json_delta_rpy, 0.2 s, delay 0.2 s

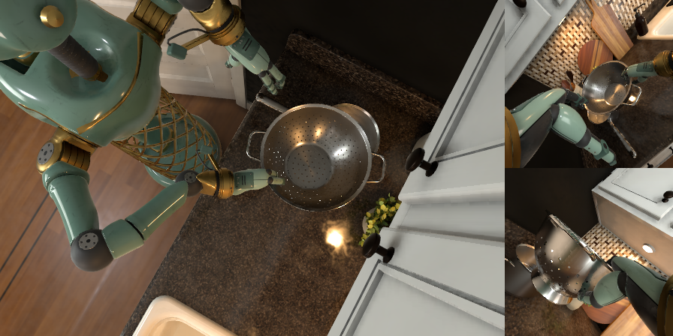R 479 3 1112, 50 29 -81, 70 41 58, 0, tips 11 30 104, 18 39 104, 4 46 105. L 347 134 1280, 0 0 -100, -100 0 0, 81, tips 13 10 103, 18 -89 104, 3 -89 105. Camera 472 -83 1922, -6 10 -99, 87 49 -1

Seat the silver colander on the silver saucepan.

{"right": {"position": {"x": 4.0, "y": 13.9, "z": 0.7}}}
